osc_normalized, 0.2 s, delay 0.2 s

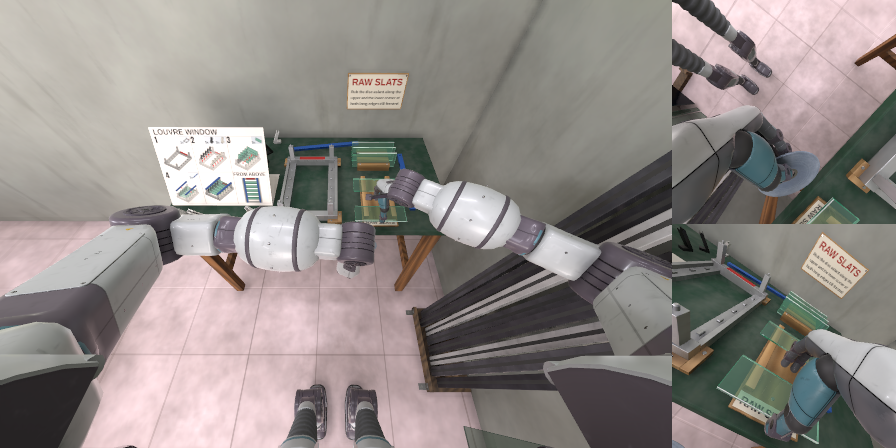R 669 -171 64, 1 0 -100, 100 -1 1, 89, tips 21 3 153, 33 112 155, 9 113 155. L 480 -58 79, 77 -25 -58, 55 -18 81, 0, tips 21 -46 153, 34 -66 155, 8 -64 152. Base. Head 0 54. Camera 118 0 726, 58 0 -81, 0 -100 0

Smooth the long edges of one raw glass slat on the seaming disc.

[0.002, -0.010, -0.047, 0.000, 0.000, 0.000, -0.39, 0.000, 0.032, 0.000, 0.000, -0.020, 0.000, 0.000, -0.024, 0.000, 0.000, 0.000, 0.000, 0.000, 0.000, 0.000, 1.00, 0.000, 0.000, 0.000, 0.000, 0.000, 0.000, 0.000, 0.000, 0.000, 0.000, 0.000, 0.000, 0.000, 0.000]
